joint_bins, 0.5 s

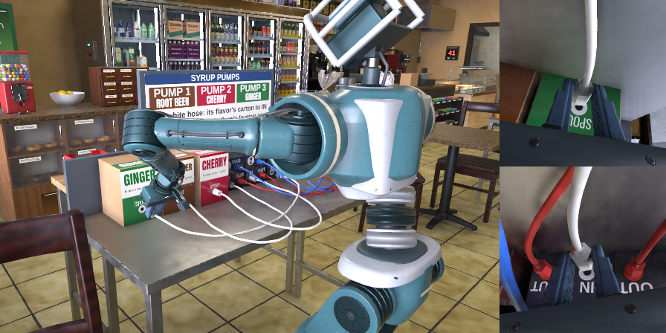R joints 92 48 -123 82 -126 41 -122, 621 -359 843, 58 -16 -80, 0 98 -19, 21. L joints 95 51 -123 98 -131 41 -107, 572 280 853, 58 -1 -81, -1 100 -2, 21. Torso joints 389. Base. Camera -461 844 1326, 70 -66 -27, -68 -73 2

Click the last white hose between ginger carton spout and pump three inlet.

125 125 128 122 130 125 126 0 125 125 128 123 128 126 128 1 128 128 128 128
